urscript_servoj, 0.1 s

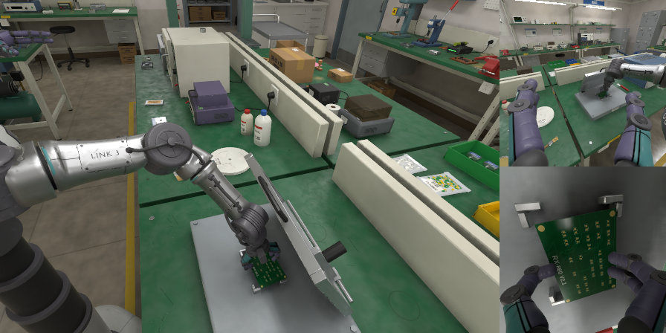R joints 86 24 -44 69 90 -39 -55, 287 -494 64, 16 -16 -97, 69 -68 23, 46, tips 0 -30 86, 8 28 87, -8 28 87. L joints 145 76 56 128 -7 -26 25, 286 99 494, 30 -95 -7, -95 -29 -9, 83, tips 0 50 96, 8 -49 97, -8 -49 97. Torso joints 405. Camera -71 -609 657, 72 32 -62, 44 -90 4
servoj([1.5038, 0.4177, -0.7730, 1.2053, 1.5622, -0.6810, -0.9525]) # right
rq_move(113) # right
set_thumb([0.000, -0.030, 0.086]) # right
set_index([0.008, 0.028, 0.087]) # right
set_middle([-0.008, 0.028, 0.087]) # right
servoj([2.5382, 1.3341, 0.9807, 2.2369, -0.1177, -0.4582, 0.4280]) # left
rq_move(0) # left
set_thumb([0.000, 0.050, 0.096]) # left
set_index([0.008, -0.049, 0.097]) # left
set_middle([-0.008, -0.049, 0.097]) # left
set_torso([0.405])

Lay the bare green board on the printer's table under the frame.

servoj([1.5132, 0.4182, -0.7741, 1.2151, 1.5625, -0.6836, -0.9552]) # right
rq_move(107) # right
set_thumb([0.000, -0.031, 0.084]) # right
set_index([0.008, 0.029, 0.086]) # right
set_middle([-0.008, 0.029, 0.086]) # right
